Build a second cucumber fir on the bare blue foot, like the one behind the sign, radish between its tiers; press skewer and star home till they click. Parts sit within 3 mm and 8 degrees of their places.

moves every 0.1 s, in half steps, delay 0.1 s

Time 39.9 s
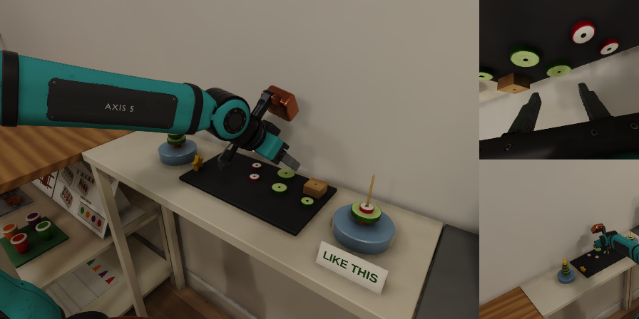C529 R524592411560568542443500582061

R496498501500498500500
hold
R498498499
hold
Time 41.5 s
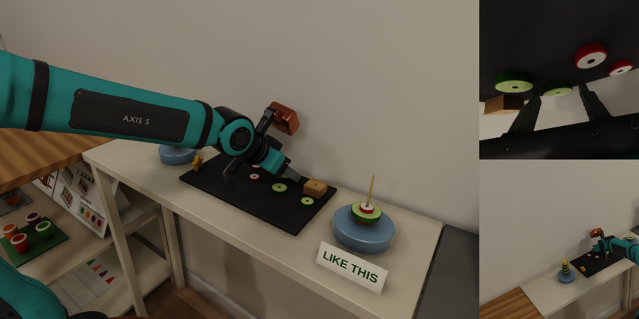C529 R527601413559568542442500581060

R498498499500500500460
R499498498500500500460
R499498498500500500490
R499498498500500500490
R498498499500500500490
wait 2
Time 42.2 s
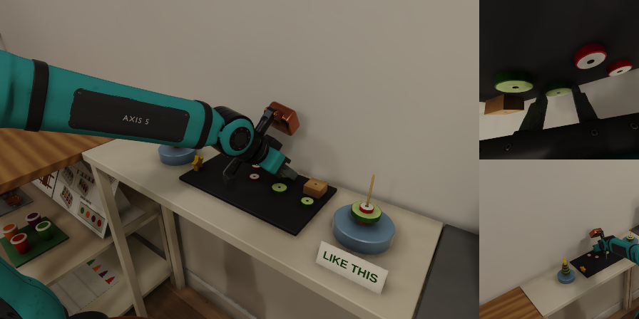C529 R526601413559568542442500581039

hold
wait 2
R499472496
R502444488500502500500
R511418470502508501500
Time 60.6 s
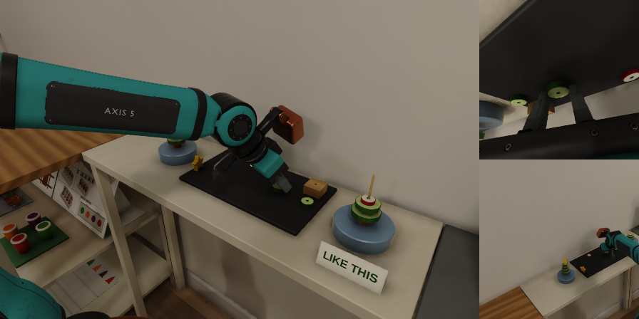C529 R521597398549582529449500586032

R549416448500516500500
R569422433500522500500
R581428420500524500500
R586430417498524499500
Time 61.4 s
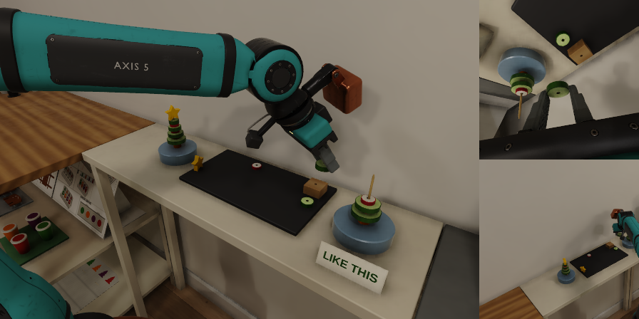C529 R544573376554582518469499595032

R560462439498520499500
R550474453
R539490462500506500500
R531502468
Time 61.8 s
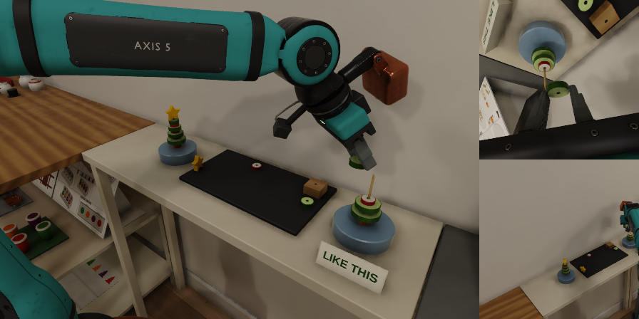C529 R554568366555582512479500598032

R520506477
hold
hold
hold
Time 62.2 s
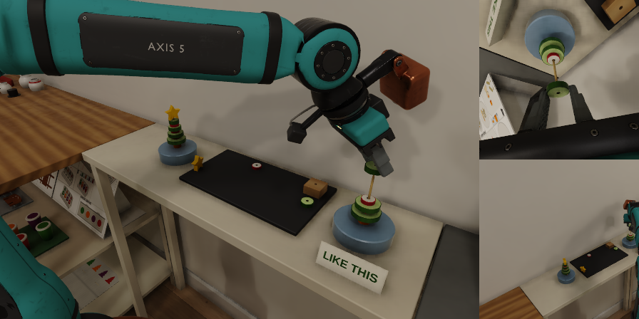C529 R557569363555582512480499598032

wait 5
R496504501
R496512501
R496520501
R498528499
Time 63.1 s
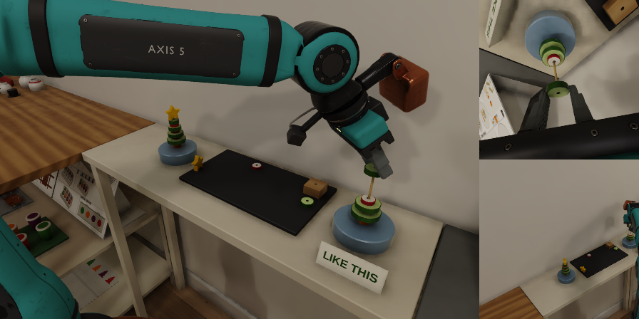C529 R557570363556582512480499598032

R498546499
R498560499
R498560499
R498550499
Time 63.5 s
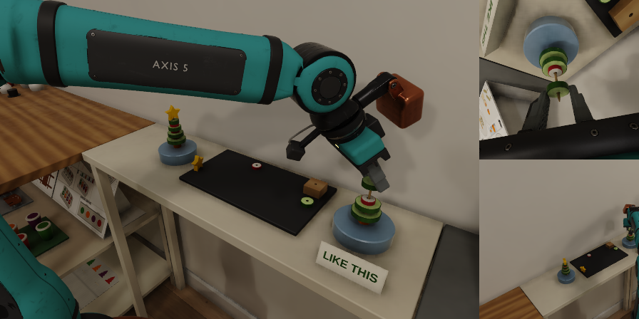C529 R557579363555582512480500598032

R498528499
hold
R498502499
hold
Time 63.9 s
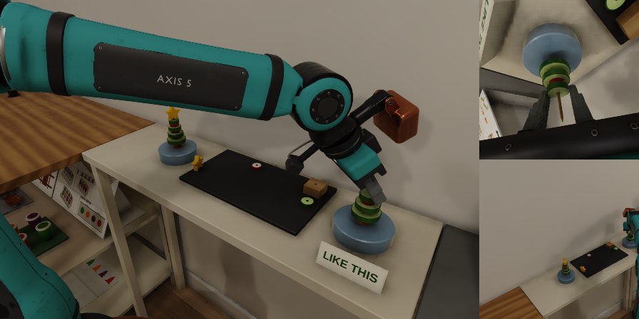C529 R557583363555582512480500598032

hold
R498498499500500500518
hold
hold
hold
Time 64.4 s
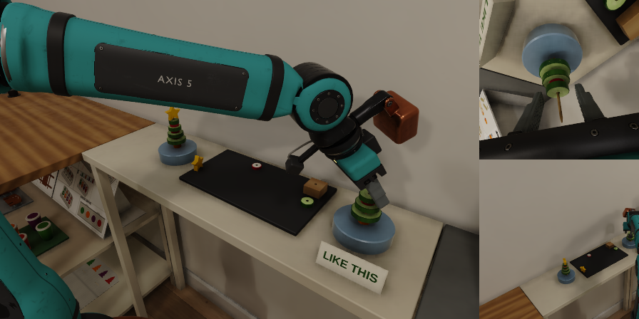C529 R557583363555582512480500598050

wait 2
R475488494
R451480496501498498491
R424474510501494496500
R412480534501486496500
R413492566502478494500
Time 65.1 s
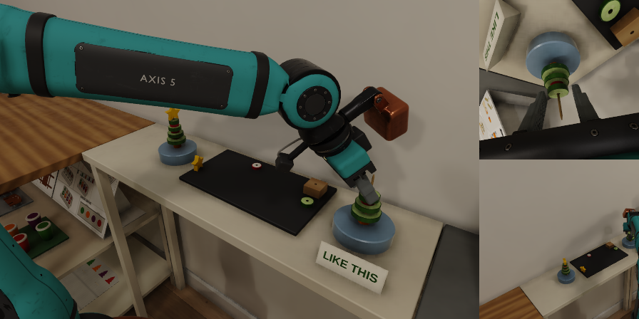C529 R549580364556582513478499598041

R418504590504472493500
R421514608504468493500
R423516615506468494500
R425516617506468494500
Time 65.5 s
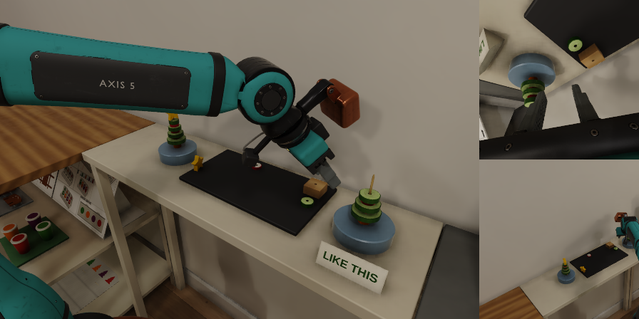C529 R536581378557579522464500593041

R425516617507468492500
R425518617507466492500
R423518615507466492500
R426516611507464492500
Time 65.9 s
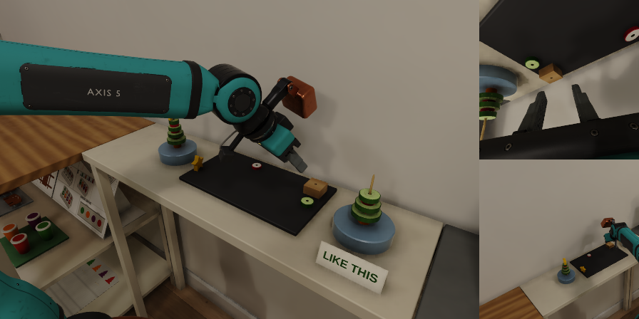C529 R525584395556576533450499586041

R430516606506464494500
R435522595506472495500
R443526583503480497500
R450530566503488497500
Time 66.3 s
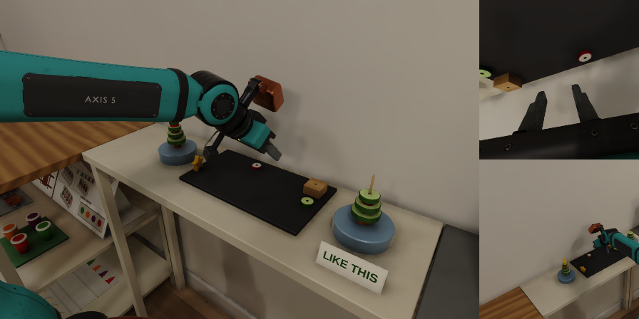C529 R513588415551573546433500575041

R460532550
R474522532
hold
hold
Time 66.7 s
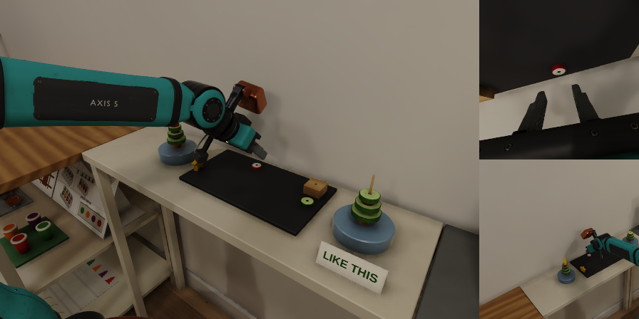C529 R507592423551572548431500572041

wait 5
R501498498
hold
hold
hold
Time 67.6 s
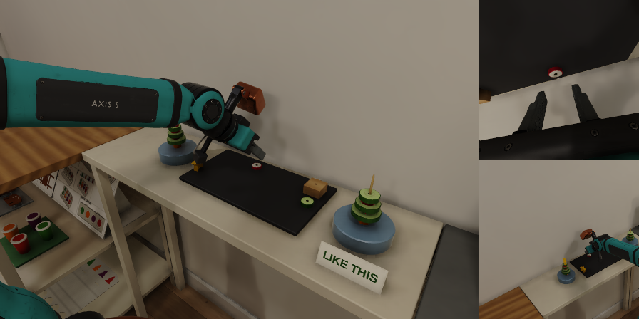C529 R507593423550572548431500572041

R504512501
R508526507
R510536507
R508538507
R507532504
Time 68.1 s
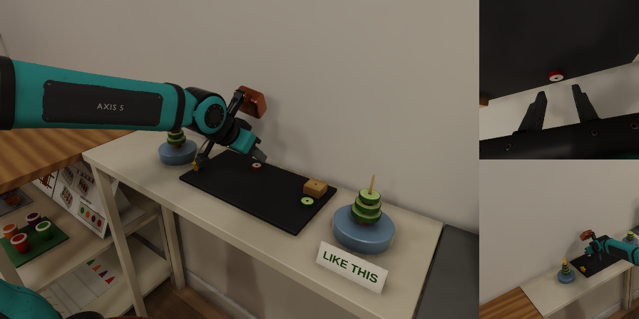C529 R508597424550572548431500572041

R503528503
R502518501
hold
hold
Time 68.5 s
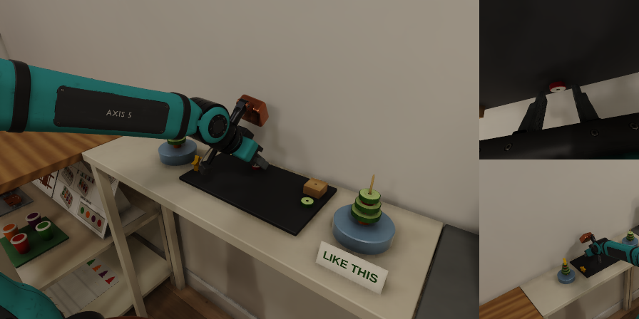C529 R509601425550572548431500572041

R498498499500500500460
R498498499
hold
hold
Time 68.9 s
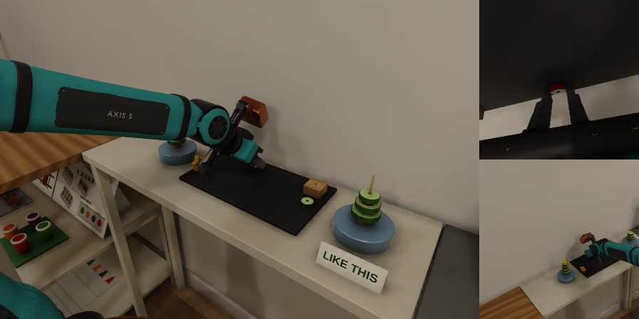C529 R509602425550572548431500572023

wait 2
R499472496
R501446490500502500500
R512426474500506500500
R526422456500510500500
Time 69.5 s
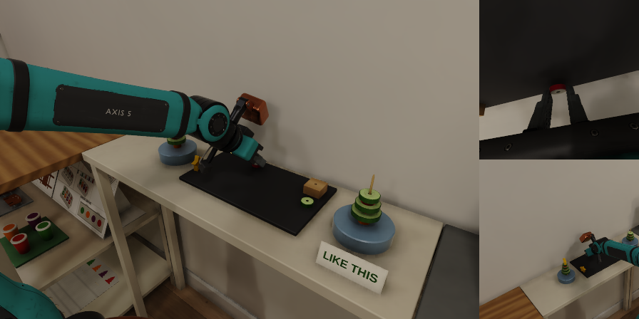C529 R509599425550572548431500572023

R550428432500518500500
R567438412500526500500
R579446399500530500500
R585448392500532500500
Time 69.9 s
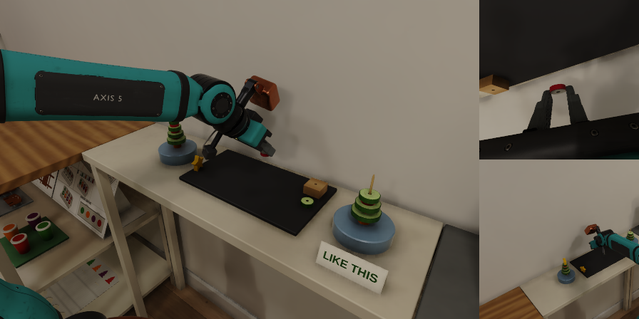C529 R517586413554572543438499579023

R586450388498530499500
R586450388498530499500
R586450388499530498500
R586450388499532498500
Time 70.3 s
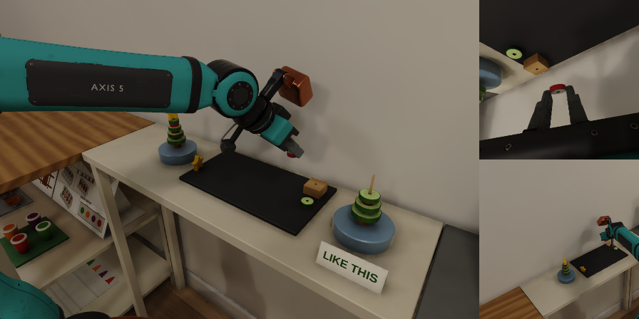C529 R531578396560572534452499588023

R586452388499532498500
R584452390498532499500
R575460399498532499500
R564468415498530499500
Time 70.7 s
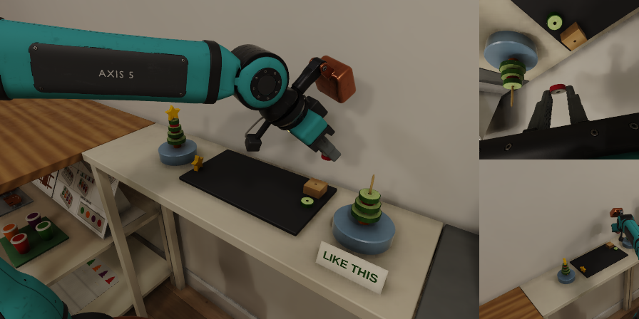C529 R545570378566572523468499595023

R550478432499522498500
R542486444
R535498454
R529508461500504500500
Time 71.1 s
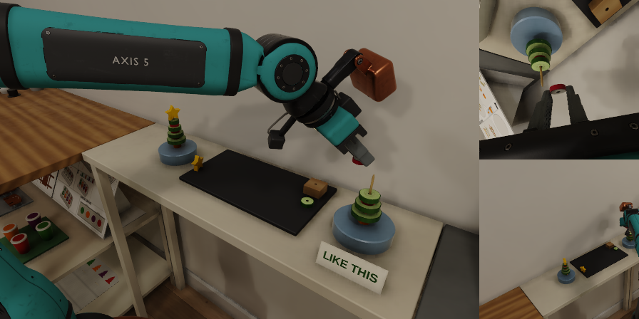C529 R553567368568572515479500598023

R518510474
R508504486
hold
hold
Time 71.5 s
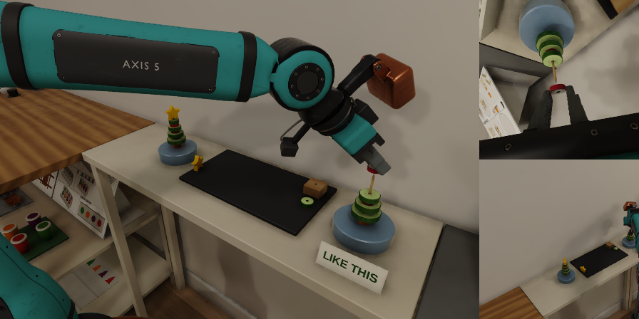C529 R557568363568572514480500598023

hold
R496506499
R496512499
R496518499
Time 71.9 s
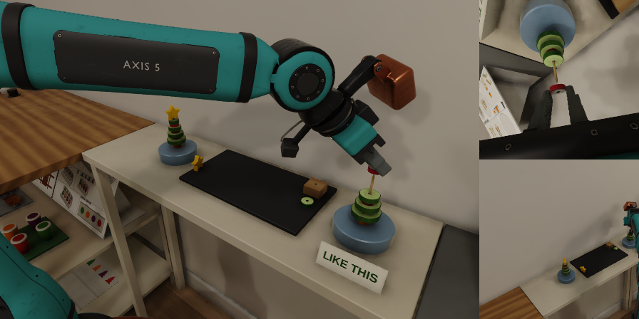C529 R557569363568572514480500598023

R498522499
R499536498
R499548498
R499550498
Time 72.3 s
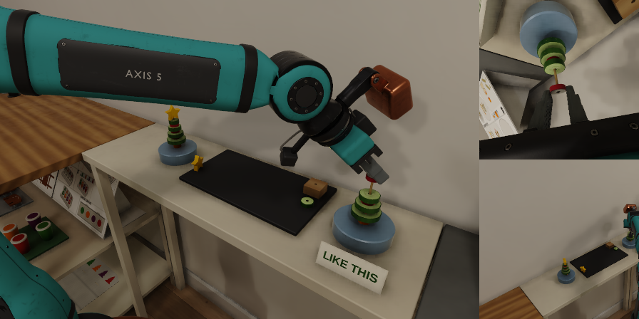C529 R557575363568572514480500598023

R498540499
R498524499
hold
R498502499
